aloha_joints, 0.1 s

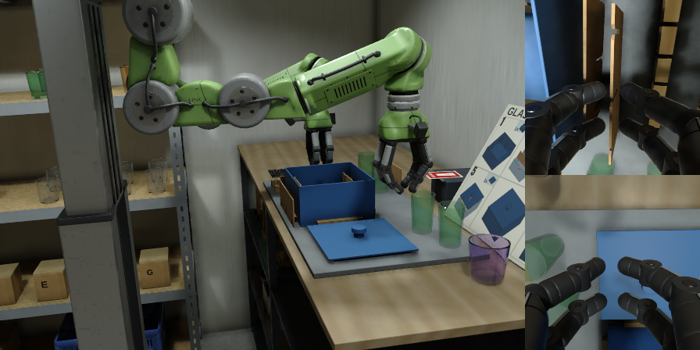R joints 8 -9 88 32 125 141 -65, 524 -263 153, 0 0 -100, -100 -3 0, 10, tips 18 -13 147, 18 13 146, -18 12 146, -18 -13 147. L joints -1 -24 74 63 131 147 36, 460 150 102, 0 -16 -99, -1 99 -16, 12, tips 18 14 146, 18 -14 146, -18 -14 146, -18 14 147. Torso joints 813. Base. Camera 134 -1187 452, 12 96 -26, 99 -14 -5
[-0.016, -0.424, 1.293, 1.105, 2.281, 2.569, 0.624, 0.10, 0.018, 0.014, 0.146, 0.018, -0.014, 0.146, -0.018, -0.014, 0.146, -0.018, 0.014, 0.147, 0.145, -0.157, 1.527, 0.551, 2.180, 2.469, -1.131, 0.08, 0.018, -0.013, 0.147, 0.018, 0.013, 0.146, -0.018, 0.012, 0.146, -0.018, -0.013, 0.147, 0.813, 0.000, 0.000, 0.000]

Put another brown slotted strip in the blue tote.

[-0.016, -0.412, 1.235, 1.132, 2.315, 2.524, 0.658, 0.10, 0.018, 0.014, 0.146, 0.018, -0.015, 0.147, -0.018, -0.014, 0.147, -0.018, 0.014, 0.147, 0.145, -0.158, 1.528, 0.551, 2.180, 2.469, -1.132, 0.08, 0.018, -0.013, 0.147, 0.018, 0.013, 0.146, -0.018, 0.013, 0.146, -0.018, -0.013, 0.147, 0.813, 0.000, 0.000, 0.000]
